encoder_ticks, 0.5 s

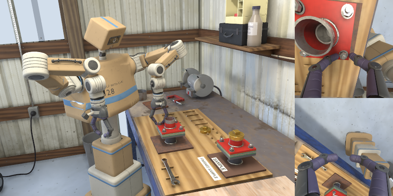R joints 137 47 -121 131 -74 26 -11, 301 -304 242, 0 1 -100, -100 0 0, 24, tips 0 -21 130, 0 20 130. L joints 111 13 -112 125 -64 7 -103, 283 134 137, -1 0 -100, -54 -84 0, 24, tips 0 21 146, 0 -20 146. Torso joints 579. Base. Camera 1109 -952 740, -61 73 -32, 78 62 -7
3601,2583,675,3537,1209,2341,1928,24,0,-21,130,0,20,130,3311,2194,771,3470,1316,2127,876,24,0,21,146,0,-20,146,579,0,0,2048

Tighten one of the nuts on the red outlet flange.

3602,2583,675,3537,1209,2341,1928,25,0,-21,130,0,20,130,3293,2199,795,3472,1286,2119,1410,24,0,21,146,0,-21,146,579,0,0,2048
